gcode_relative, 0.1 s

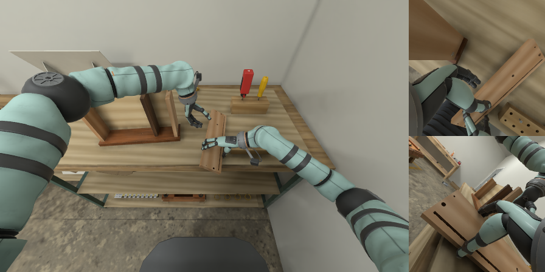R 468 -39 51, 8 45 -89, 16 88 46, 81, tips 12 -7 104, 18 86 105, 4 85 106. L 567 0 128, -15 -74 -65, -12 -64 76, 41, tips 13 -12 104, 18 -66 106, 4 -66 106. Base. Head 0 42. Camera 141 -1 528, 65 0 -76, 0 -100 0

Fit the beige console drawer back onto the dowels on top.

T1 G91 G1 X-0.3 Y-1.5 Z1.6 A2.4 B-0.4 C0.0 S65.8
T2 G91 G1 X-0.3 Y-0.5 Z-13.0 A0.9 B-0.1 C-0.1 S41.4
